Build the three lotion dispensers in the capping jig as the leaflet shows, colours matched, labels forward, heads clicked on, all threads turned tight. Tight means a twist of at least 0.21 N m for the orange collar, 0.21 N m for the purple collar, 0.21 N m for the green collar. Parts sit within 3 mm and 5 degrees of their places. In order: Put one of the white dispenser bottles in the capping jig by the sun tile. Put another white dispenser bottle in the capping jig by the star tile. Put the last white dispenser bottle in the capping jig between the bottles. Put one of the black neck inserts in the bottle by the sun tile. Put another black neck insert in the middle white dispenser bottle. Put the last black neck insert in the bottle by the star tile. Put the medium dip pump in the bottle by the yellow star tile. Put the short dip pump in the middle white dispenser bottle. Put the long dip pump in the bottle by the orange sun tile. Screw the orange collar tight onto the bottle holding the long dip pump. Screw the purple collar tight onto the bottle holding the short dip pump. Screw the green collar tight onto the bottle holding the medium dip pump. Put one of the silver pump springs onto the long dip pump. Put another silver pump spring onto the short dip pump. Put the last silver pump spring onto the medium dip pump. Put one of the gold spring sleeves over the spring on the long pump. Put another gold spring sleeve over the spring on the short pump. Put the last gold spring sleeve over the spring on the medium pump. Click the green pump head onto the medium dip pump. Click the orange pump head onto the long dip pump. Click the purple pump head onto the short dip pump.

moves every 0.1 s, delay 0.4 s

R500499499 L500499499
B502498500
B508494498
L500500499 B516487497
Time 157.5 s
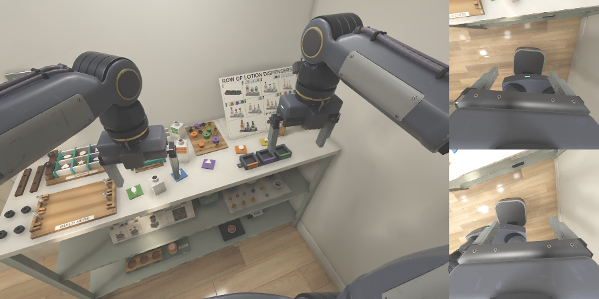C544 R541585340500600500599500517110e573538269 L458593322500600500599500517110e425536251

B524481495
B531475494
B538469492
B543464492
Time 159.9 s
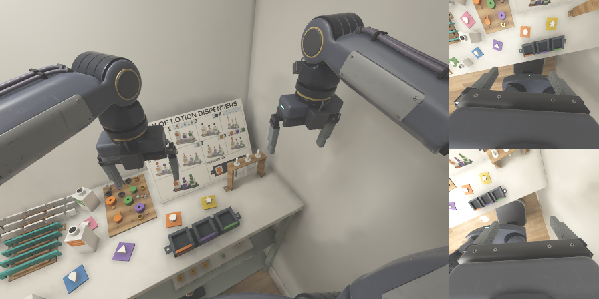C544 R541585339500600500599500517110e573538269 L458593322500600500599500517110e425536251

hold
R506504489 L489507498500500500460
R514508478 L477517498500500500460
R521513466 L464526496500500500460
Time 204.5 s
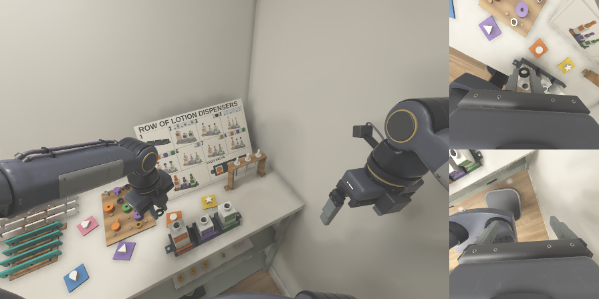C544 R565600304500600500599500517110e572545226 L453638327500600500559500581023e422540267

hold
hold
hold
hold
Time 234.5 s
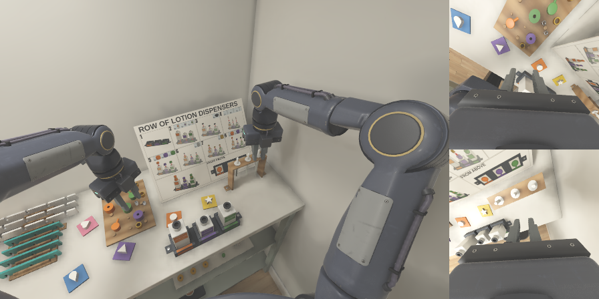C544 R528628372500600500599500517018e563550307 L432634333508600496548500588035e417541265

L458497496501500503500
L470498497
L485498498
L495499498501500501500
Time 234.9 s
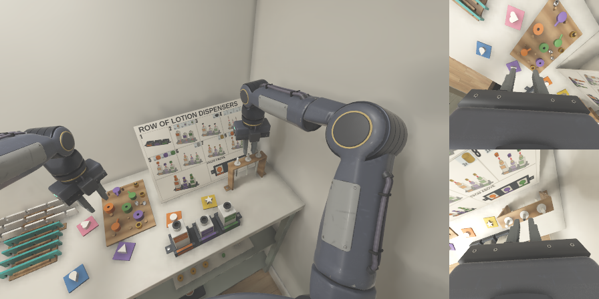C544 R521633384500600500599500517018e557556316 L406633331503600499548500588035e414541260

hold
hold
R500499499
hold
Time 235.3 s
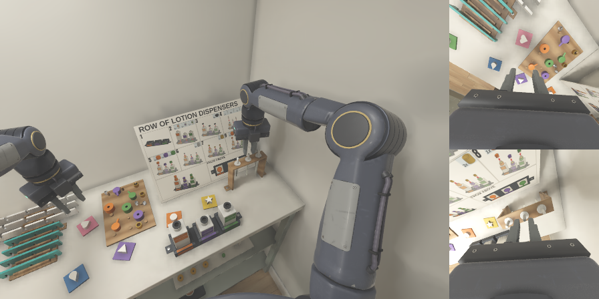C544 R521633384500600500599500517018e558556316 L393632330500600500548500588035e412542261

L502499500
hold
L502499500
L501500500
hold
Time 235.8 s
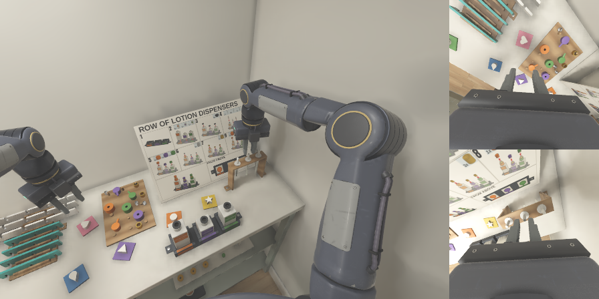C544 R521633384500600500599500517018e558556316 L393632330500600500548500588035e412542260

hold
R501507499
R502514500
R502518500
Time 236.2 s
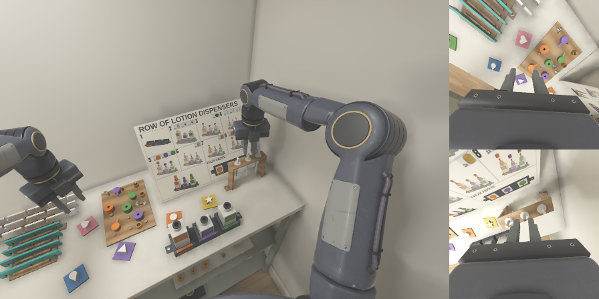C544 R521633384500600500599500517018e557556316 L393632330500600500548500588035e412542260

R501516500
R500509499
R500503498
hold
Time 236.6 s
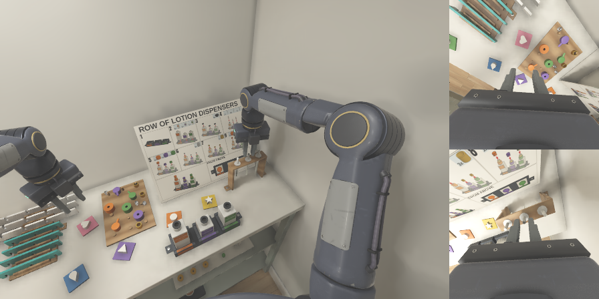C544 R521636384500600500599500517018e558556317 L393632330500600500548500588035e412542260

R500499499500500500482
hold
hold
hold
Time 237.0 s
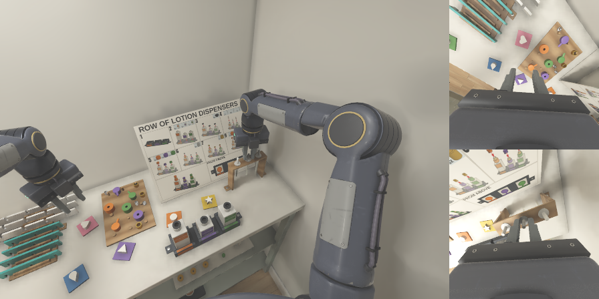C544 R522640384500600500599500517018e558558318 L393632330500600500548500588035e412542260

hold
hold
hold
hold
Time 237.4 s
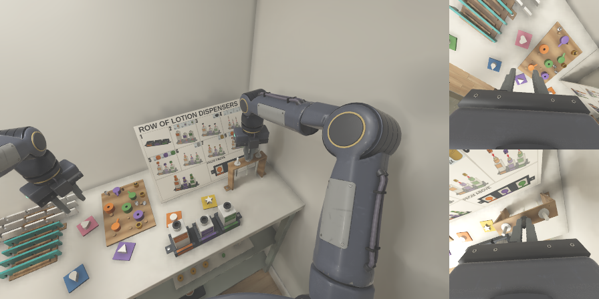C544 R522640384500600500599500517007e557558318 L393632330500600500548500588035e412542260

R500488499
R500475499
R500461499
R501452499
R501447498
R499450494
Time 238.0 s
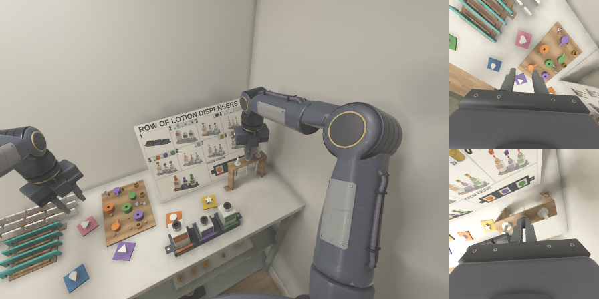C544 R521637384500600500599500517006e557557318 L393632330500600500548500588035e412542260

R493458481
R487470467
R483486457
R481497454e509485476
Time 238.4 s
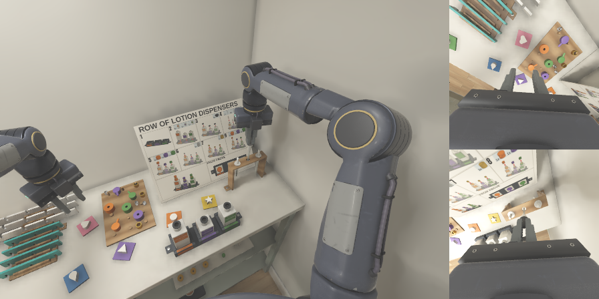C544 R521621384500600500599500517006e557554314 L393632330500600500548500588035e412542260

R480502452 Le496501501
R481502452
R480502450
R481504452 L500499499500500500500
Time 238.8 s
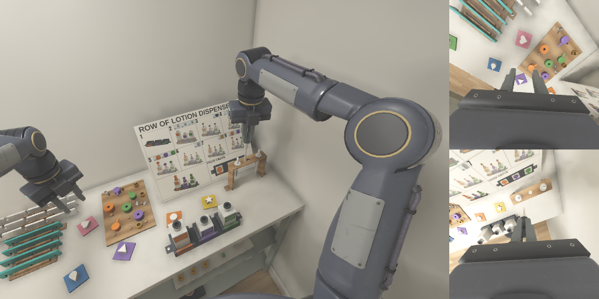C544 R516608370500600501599500517006e557547305 L393632330500600500548500588035e412542261

R483514457
R486523465 L501499499
R492525479 L501499499
R497521491
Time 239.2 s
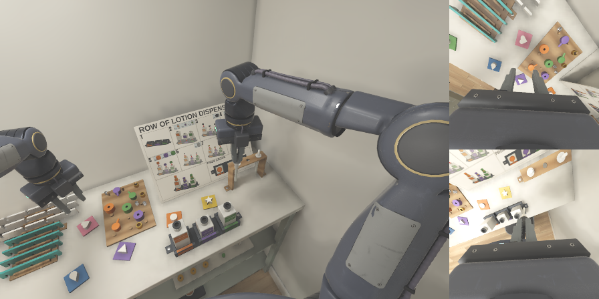C544 R507609351500600500599500517006e561542295 L393633330500600500548500588035e412542260

R500513497
hold
hold
hold
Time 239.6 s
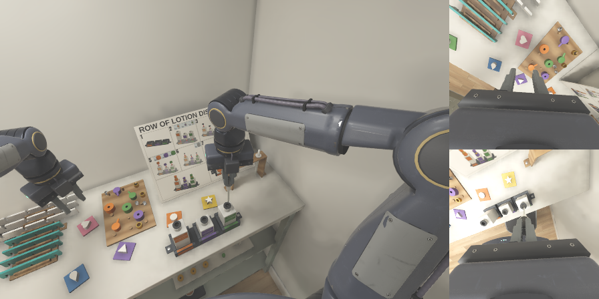C544 R502618339500600500599500517006e561540290 L393632330500600500548500588035e412542261

hold
R500509501
R499520502
R500529501
R501532499
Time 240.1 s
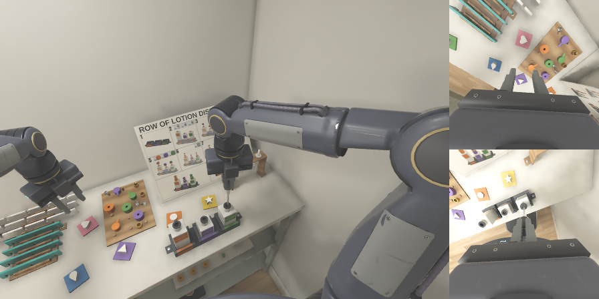C544 R502620339500600500599500517006e561540291 L393632330500600500548500588035e412542260

R501528498
R501523499
R500518499
R500515499
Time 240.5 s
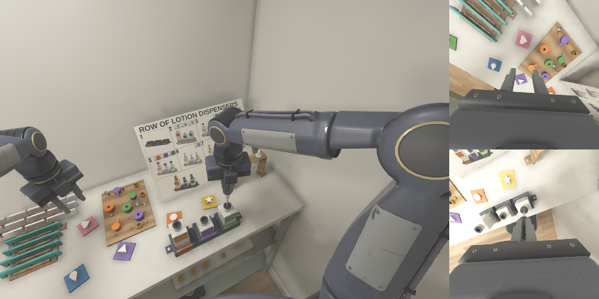C544 R502629339500600500599500517006e559541294 L393632330500600500548500588035e412542260

R501513499
R501513499
R501513499
R501511499
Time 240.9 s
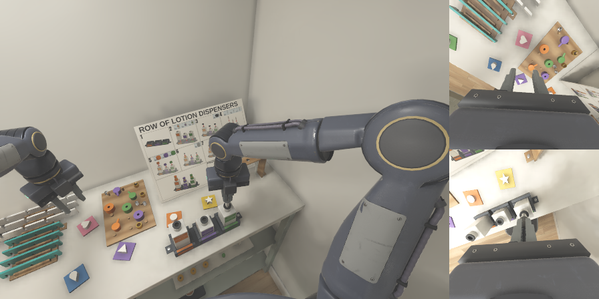C544 R501639339500600500599500517006e557543298 L393632330500600500548500588035e412542260

R501507499
hold
R501501499
hold
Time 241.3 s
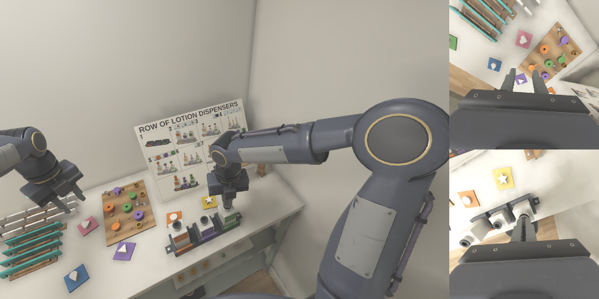C544 R502644339500600500599500517006e556544300 L393632330500600500548500588035e412542260

R501500499500500500500
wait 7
R501499499500500500514
hold
hold
hold
hold
hold
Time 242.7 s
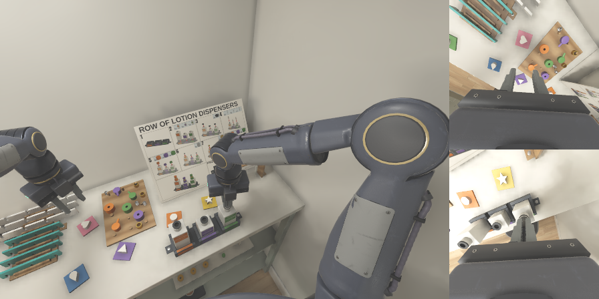C544 R502645339500600500599500517006e556544301 L393632330500600500548500588035e412542260

hold
R500492499
R500480500
R502468508
R506461519500500500497
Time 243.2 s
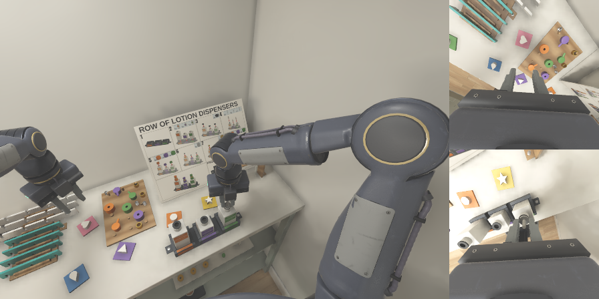C544 R502645339500600500599500517020e556544301 L393632330500600500548500588035e412542260

R509466533
R512477545
R513488551
R515491555
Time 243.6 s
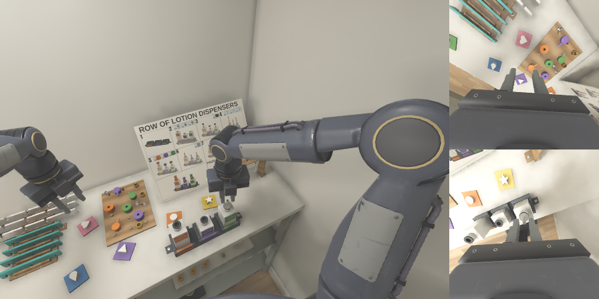C544 R502640339500600500599500517020e557543298 L393632330500600500548500588035e412542260

R514496552
R513503551
R509512537
R505519518
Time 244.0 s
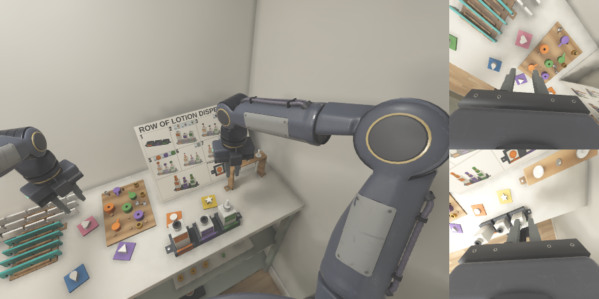C544 R506628358500600500599500517017e557545303 L393632330500600500548500588035e412542260

R502517505
hold
hold
hold
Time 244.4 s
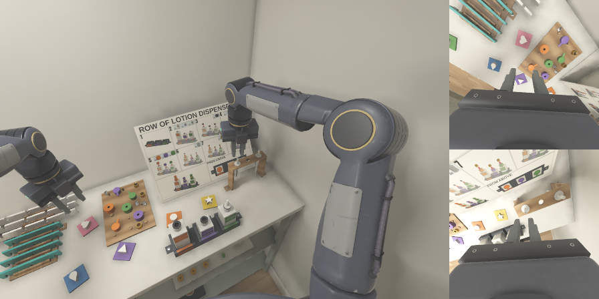C544 R511628376500600500599500517017e554553314 L393632330500600500548500588035e412542260

R500500499
R501507499
R501514499
R501517500
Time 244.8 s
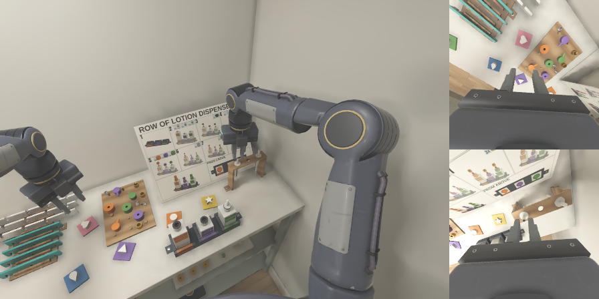C544 R511633379500600500599500517017e553554315 L393632330500600500548500588035e412542260

R500516499
R500509499
hold
hold
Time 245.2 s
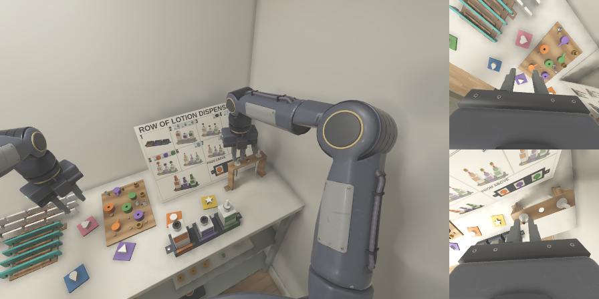C544 R511636379500600500599500517017e553555316 L393632330500600500548500588035e412542260

R501499499500500500483
hold
hold
hold
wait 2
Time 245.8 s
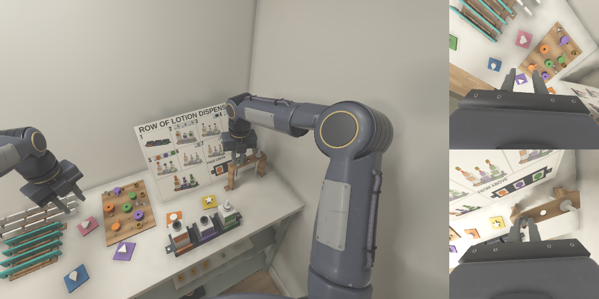C544 R511641379500600500599500517017e553556317 L393632330500600500548500588035e412542260

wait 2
R500487499
R500473499
R500458499
R501450499
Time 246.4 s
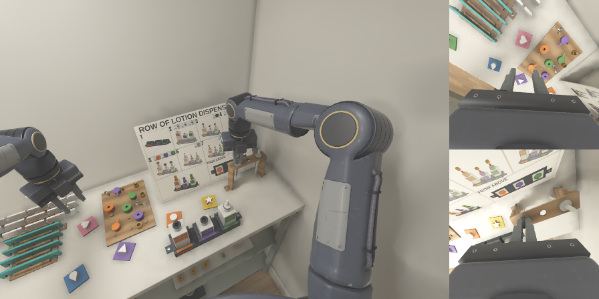C544 R511641379500600500599500517006e553556317 L393632330500600500548500588035e412542260

R500446497e500493492
R496449491e499493492
R489464478
R481483464
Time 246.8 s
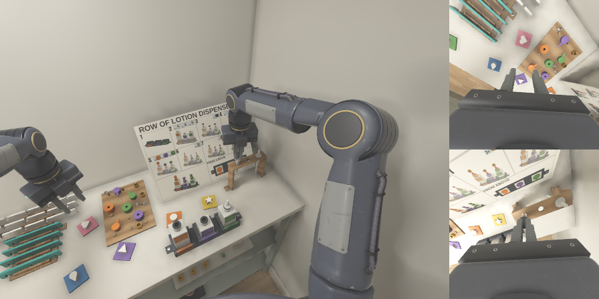C544 R511631379500600500599500517006e553554315 L393632330500600500548500588035e412542260

R477502456
R477515456
R477521457
R476523455
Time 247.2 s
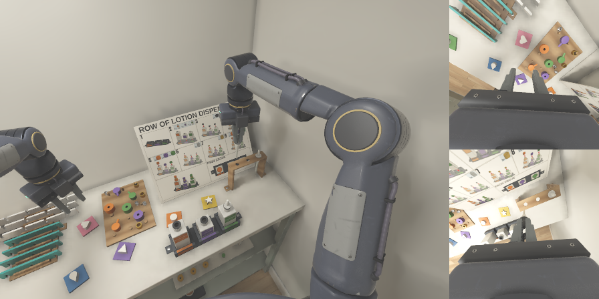C544 R509612375500600500599500517006e553550310 L393632330500600500548500588035e412542260

R476522456
R477521457
R477521457
R478521458
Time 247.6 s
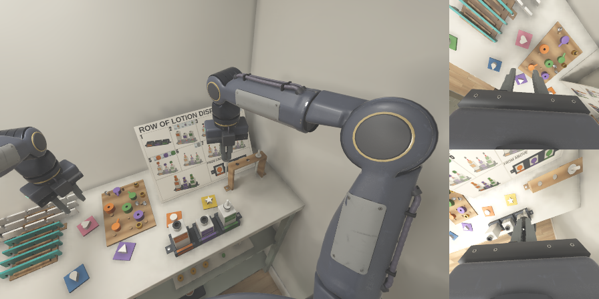C544 R499616358500600500599500517006e554545302 L393632330500600500548500588035e412542260

R483516467
R488511477
R494506487
R499501495
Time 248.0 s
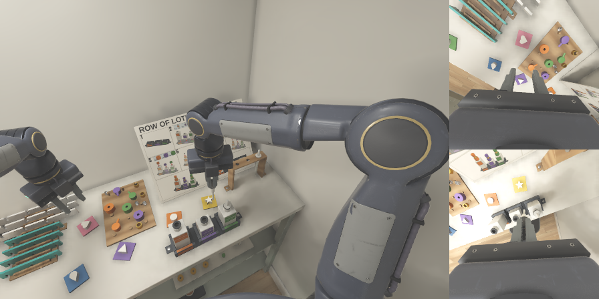C544 R489625340500600500599500517006e551542298 L393632330500600500548500588035e412542260

hold
hold
hold
hold
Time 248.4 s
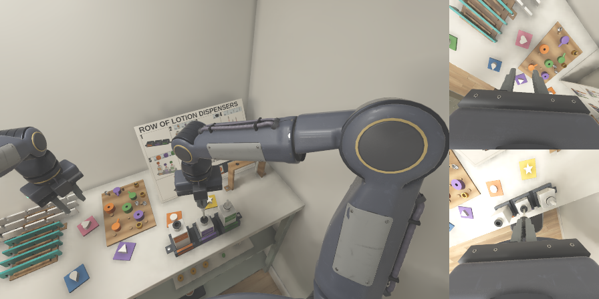C544 R483631330500600500599500517006e548542298 L393633330500600500548500588035e412542261

R501510500
R501521501
R501528501
R500526500
R501522499
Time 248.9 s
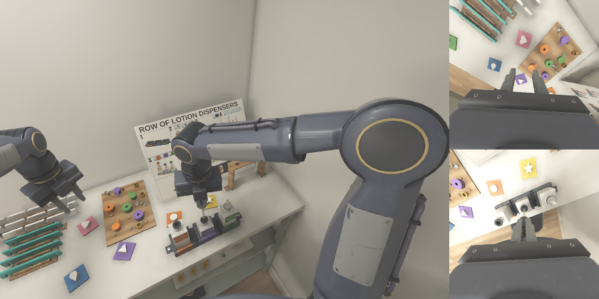C544 R483631330500600500599500517006e549542298 L393633330500600500548500588035e412542260

R501517499
R501515499
R501514500
R501514499
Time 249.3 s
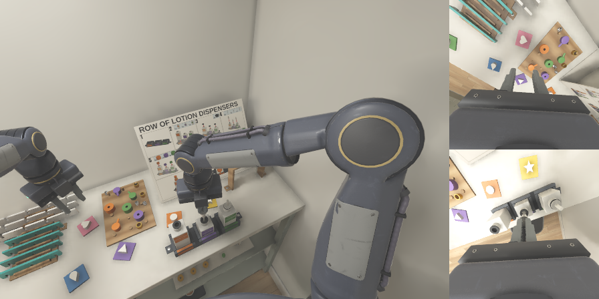C544 R483641330500600500599500517006e546544301 L393633330500600500548500588035e412542260

R501512499
R501507499
hold
hold
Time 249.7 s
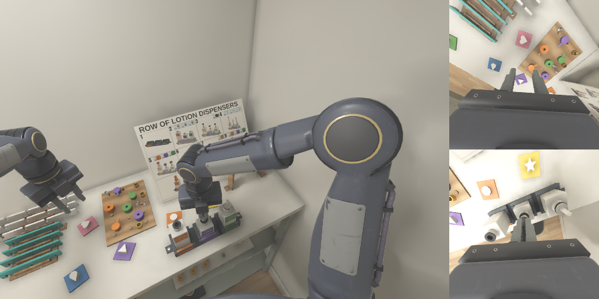C544 R483648330500600500599500517006e543545304 L393633330500600500548500588035e412542260

R501500499500500500514
hold
hold
hold
hold
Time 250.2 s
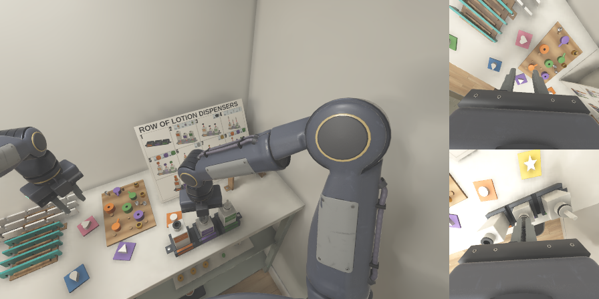C544 R483651330500600500599500517006e542546305 L393633330500600500548500588035e412542260

hold
R501493500
R501482500e509497496
R503469503
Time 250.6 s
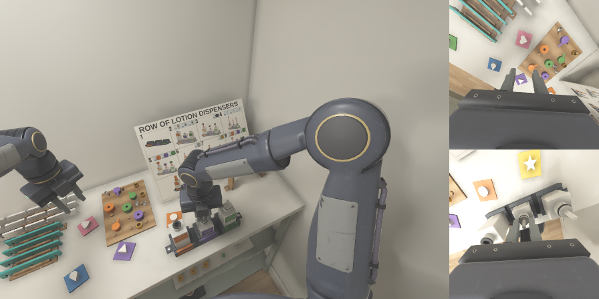C544 R483651330500600500599500517020e542546305 L393633330500600500548500588035e412542260

R508459508
R514456516500500500497
R522462524
R528474532
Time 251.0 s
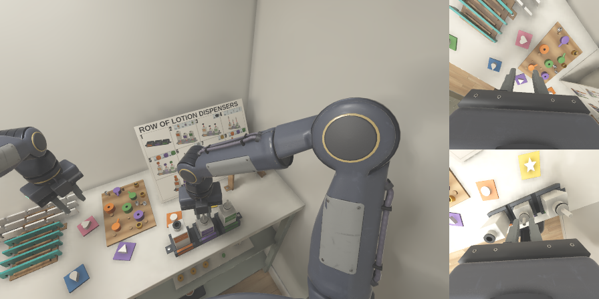C544 R483648330500600500599500517020e543545304 L393633330500600500548500588035e412542260

R531484537
R533491540
R534495539
R534497539
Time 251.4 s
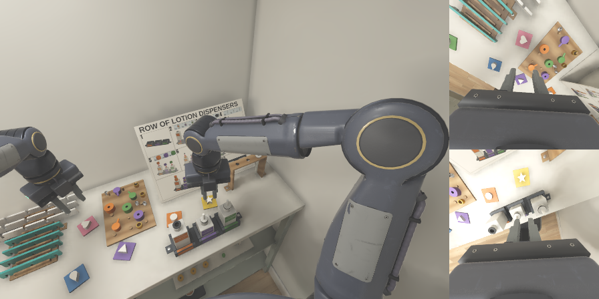C544 R489631337500600500599500517017e551543299 L393632330500600500548500588035e412542261

R535497540
R534497540
R534497540
R534497540
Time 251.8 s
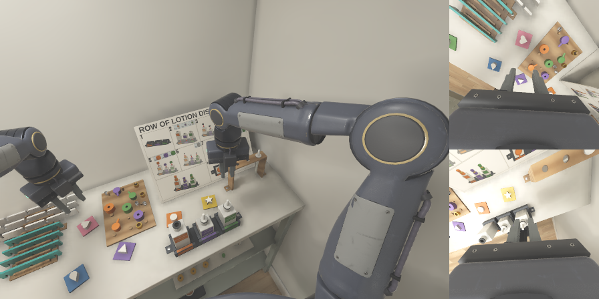C544 R501627353500600500599500517017e556544301 L393633330500600500548500588035e412542260

R534497540
R532501538
R530510536
R523517527
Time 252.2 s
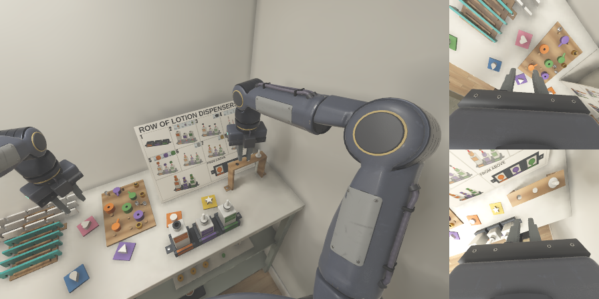C544 R515626370500600500599500517017e558548306 L393632330500600500548500588035e412542260

R512520513
R504516503
R500508499
hold
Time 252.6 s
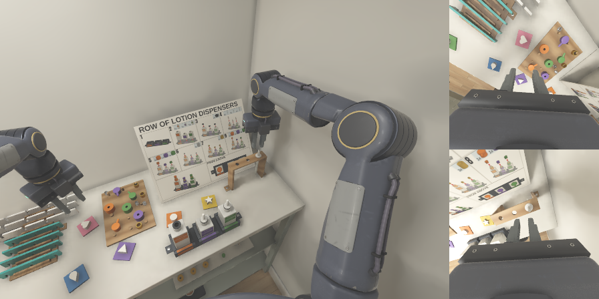C544 R530628387500600500599500517017e559555315 L393632330500600500548500588035e412542260

hold
hold
R500507499
R500514499
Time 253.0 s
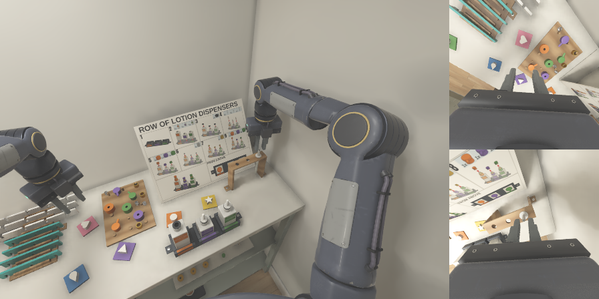C544 R532633389500600500599500517017e560558318 L393632330500600500548500588035e412542260

R501518499
R500515500e504507506
R501509499e503505504
hold
R500499499
